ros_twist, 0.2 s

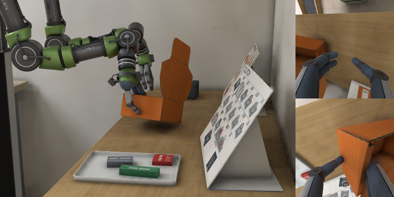R 556 -130 986, 26 11 -96, 18 97 16, 6, tips 0 -10 143, 12 12 146, -12 14 147. L 514 238 995, 26 -37 -89, 8 93 -36, 35, tips 0 27 145, 12 -25 147, -12 -26 147. Base. Camera 904 -1536 1367, -21 95 -23, 98 22 -1

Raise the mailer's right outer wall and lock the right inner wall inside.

right_twist: {linear: {x: 0.045, y: -0.082, z: -0.013}, angular: {x: 0.42, y: -0.11, z: -0.86}}
right_gripper: {position: 0.000}
right_thumb: {thumb_x: 0.000, thumb_y: 0.000, thumb_z: 0.000}
right_index: {index_x: 0.000, index_y: 0.000, index_z: 0.000}
right_middle: {middle_x: 0.000, middle_y: 0.000, middle_z: 0.000}
left_twist: {linear: {x: -0.002, y: -0.001, z: 0.003}, angular: {x: 0.00, y: 0.00, z: 0.00}}
left_gripper: {position: 0.035}
left_thumb: {thumb_x: 0.000, thumb_y: 0.000, thumb_z: 0.000}
left_index: {index_x: 0.000, index_y: 0.000, index_z: 0.000}
left_middle: {middle_x: 0.000, middle_y: 0.000, middle_z: 0.000}
cmd_vel: {linear: {x: 0.000, y: 0.000}, angular: {z: 0.00}}
